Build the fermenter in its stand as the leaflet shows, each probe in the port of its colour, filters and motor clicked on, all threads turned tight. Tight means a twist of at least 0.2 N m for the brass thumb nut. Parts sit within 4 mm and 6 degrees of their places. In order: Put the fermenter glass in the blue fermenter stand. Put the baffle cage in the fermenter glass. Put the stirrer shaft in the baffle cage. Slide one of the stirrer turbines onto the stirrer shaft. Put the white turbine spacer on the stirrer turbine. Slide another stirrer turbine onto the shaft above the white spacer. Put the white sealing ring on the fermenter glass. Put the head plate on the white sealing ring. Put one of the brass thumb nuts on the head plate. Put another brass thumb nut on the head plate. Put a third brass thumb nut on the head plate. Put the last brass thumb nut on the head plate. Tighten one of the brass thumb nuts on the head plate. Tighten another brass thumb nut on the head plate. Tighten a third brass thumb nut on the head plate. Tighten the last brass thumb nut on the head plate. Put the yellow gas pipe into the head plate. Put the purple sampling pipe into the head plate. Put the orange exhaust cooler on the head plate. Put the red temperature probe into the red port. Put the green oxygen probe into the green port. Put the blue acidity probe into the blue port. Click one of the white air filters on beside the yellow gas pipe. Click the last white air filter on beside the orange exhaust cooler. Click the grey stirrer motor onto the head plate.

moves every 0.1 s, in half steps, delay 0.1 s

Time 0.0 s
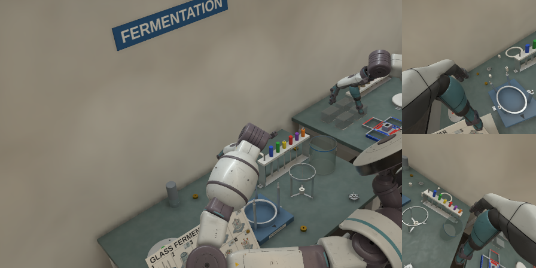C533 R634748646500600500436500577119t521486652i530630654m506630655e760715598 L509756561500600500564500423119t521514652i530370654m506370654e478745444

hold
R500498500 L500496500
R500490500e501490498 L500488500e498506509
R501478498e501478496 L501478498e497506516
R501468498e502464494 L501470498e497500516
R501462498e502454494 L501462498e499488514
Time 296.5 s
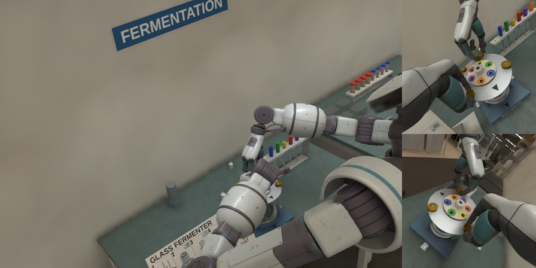C533 R527794603500600499424499435011t521536653i523580655m508555592e655759607 L522794563499600500532500405007t521461652i523421654m509446589e475750434

R503498500500590503500t505534487i506467486e553552470 L500496503502590497500t505463485i507538483m500500496
R503498500500584503500t506536485i507464484m500500496e535560461 L502496501502584497500t505466486i507535485m500500496
R501498498500580503500m500500496 L502496501501578496500t505471489i506530488m500500496
R501496498502578501500t506533487i506467486m500500496 L502496501500578497500t504477492i504525491m500500496
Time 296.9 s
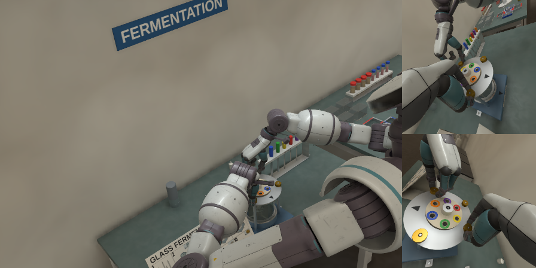C533 R527794603499600499400499491007t521538652i524578654m508555587e663769602 L522794563499600501471501404006t520461652i524421654m509446584e471739432

R501496498502580501500t505530489i506470488m500500496 L502496501500578497500t505484495i500519494m500500496
R501498498503580500500t504526491i505474490m500500496 L503496500500580497500t509488497i495514495
R501498496503586500500t504521493i498478492m500500496 L502496501498586499500t508492498i499509497m500499498
R499498494503592500500t509515496i490484494 L503496500498592499500t505492498i500508498
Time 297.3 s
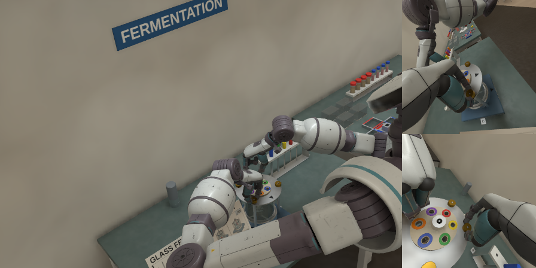C533 R528794603499600499411499545005t516540652i533576654m508555582e660776595 L522794564501600502425502434008t520462653i524421654m509446580e470739441

R501496498503570500500t504508498i501491497m500500499 L503496500498568499500t501496499i501505499
R501494498503524500500t497502499i510496499m500500502 L503496500498526499500t498500500i501501500m500501501
R501494498503474500500i509498500 L502494497497474500500t497500500
R500498500501434498500t498502499i505499500 L501492496499434502500t497500500i501500500
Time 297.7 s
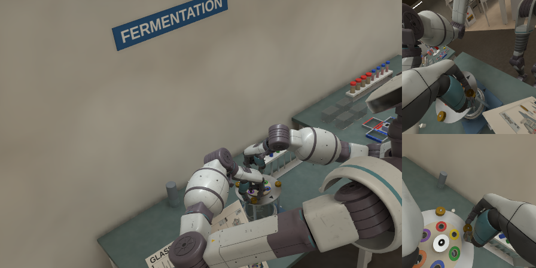C533 R528793603498600500432499573009t517536652i533576654m508555581e656780592 L522794564502600501407502464010t521464653i524420655m509446580e471740447

R500500500501414498500i502500500 L499492494499414502500t499500500i500499500e492482428
R500502503500414500500t500499500i501502500m500500502 L500496497502414501500t500501500e497492432
R499500504498416503500t502496500i496507500m500499505 L498500499502416501500t500502499i499498499e508518443
R499500504496418502500t503496501i495507501 L498502499503418500500
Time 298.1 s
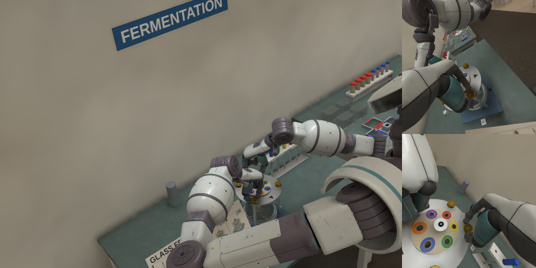C533 R528793603499600502403499526009t516536652i536578654m508555583e663771600 L523792563501600500441501420011t519464653i524418655m509446580e470739435

R498498503496420502500i495504501m500500504 L498500499503418500500
R499498502497418500500t502499501i495501501m500500504 L498498499503418502500m500500501
R497500500497414500500i495500500m500500504 L501500498502414504500t501502501i500501501m500500506
R497498500497410500500t502500500i494500499m500500504 L503500500503410502500t502502501i500500501m500500508
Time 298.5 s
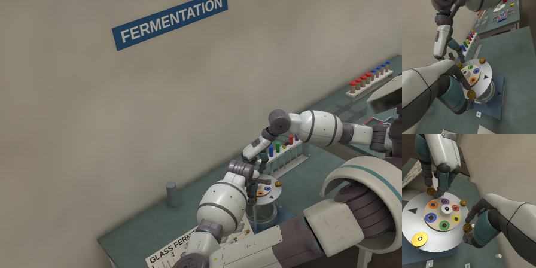C533 R528794603499600500405499469016t520533653i529583656m508554590e660763605 L522793563501600500494500400014t519466652i523417654m509446581e473746432

R497496500497404500500i495500499 L502504501503404502500m500500508
R497492500497404500500t501500500 L500508500502402504500m500500503
R497490500497432500500 L500504500502432504500m500500503
Ri499500500 L502500501500470503500m500500503
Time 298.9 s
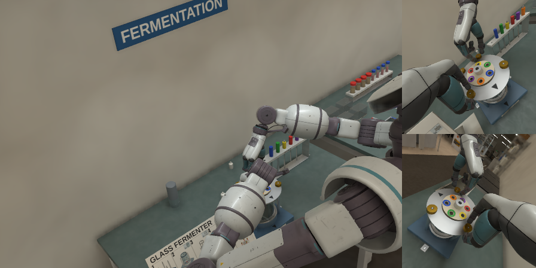C533 R527793603499600499442498418015t521533653i523583655m508554592e646757607 L523794563500600501555501417015t521468653i523417655m509446589e480759441

hold
Lm500499502
hold
L500500500
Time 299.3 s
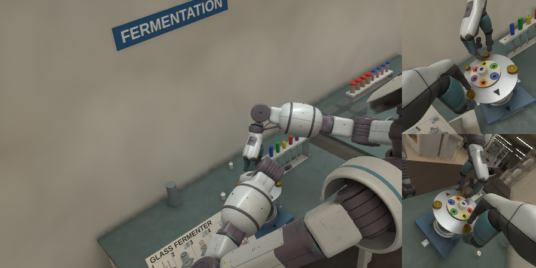C533 R527792603499600498447498415016t521533653i523584655m508554592e645757607 L523794563499600501560501420016t521468653i523417655m509446592e480759442

R500504500500502500500t500503500i500497500 L500500500502502501500t501497500i500504500
R500506500501510498500t500505500i500495500 L500500500502510501500t501496500i500505500
R501508498501532498500t501500500i500499500 L500500500500532500500
R501504498502566501500t501509498i501490498m500500499 L500500500500566500500i500504499
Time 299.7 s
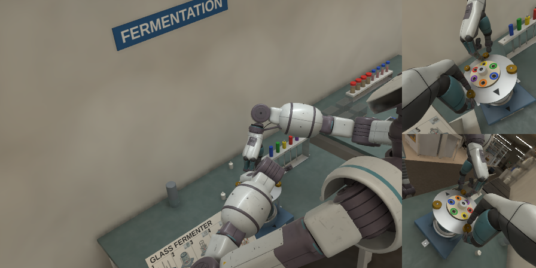C533 R527793603500600499443499418011t521536653i523581655m508554592e647758607 L523794563499600501556502417011t521465653i523420655m509446592e479758440

R503502500502588501500t503522493i504478493m500500496 L500500500500588500500t501488497i502515496m500500498e466432443
R503500500502592501500t504535487i506466486 L500498500501592498500t502477493i504524491m500501496
R501498498500590503500t505535486i506466485m500500496 L499498502500588497500t502476492i505527490
R501498498500586503500t507534487i504467486m500500496 L499498502500586497500t502478493i504526491m500500496
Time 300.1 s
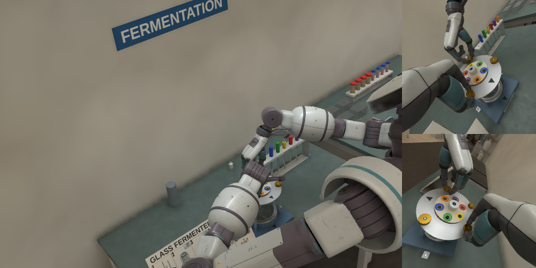C533 R527794604500600500407500463007t518539652i527578654m508554589e661764605 L523794563498600501501501400008t521462652i523422655m509446590e473745432

R501498498500582503500t509531489i502471488m500500496 L500496500500582497500t503479494i504523492m500500496
R501498498502580501500t511525492i501476491m500500496 L500496500500580497500t503481494i504521493m500500496
R501498496502580501500t511521494i496480493m500500496 L500498500498580496500t503484495i503519494m500500496
R501498496503580500500t512514496i492485494m500500496 L500498500498582496500t503487497i502516496m500500496
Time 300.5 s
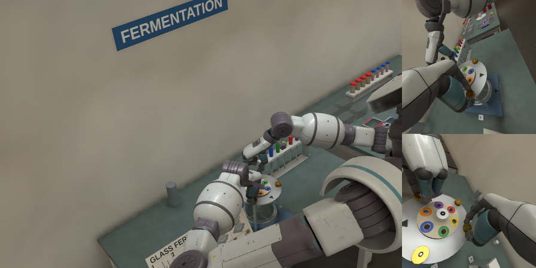C533 R528794604499600499402499520005t515540652i531577655m508554584e664770601 L522794563499600502446501416007t521462653i524422655m509446585e470739435

R500500497503586500500t511509498i496491497m500500496 L502496501500588497500t502489497i501514496m500500496
R500500497503592500500t507507498i500494498 L502496501498592499500t503491498i502512497
R498496496503564500500t500504499i501497499m500501500 L502498501498564499500t501496499i501506499m500499500
R498494496503520500500t496501500i501499500m500500502 L500496500498520499500t500499500i500499500m500500502
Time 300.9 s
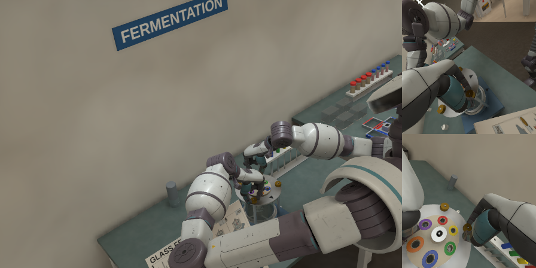C533 R528794603498600500431499572009t523537653i523579655m508554579e655778593 L523794564501600502408502461009t521464653i523422655m509446581e471741448

R498496499503468500500t496501500i501500500 L500494497499470502500t499499500e495488474
R500500500501432498500t498502499i500501500 L500492497499432502500t499500499
R502502501501414498500t499501499 L500492497499414502500i500500499
R500502503500414500500t500499499i500502500 L500498497502412501500t500502500i500499500
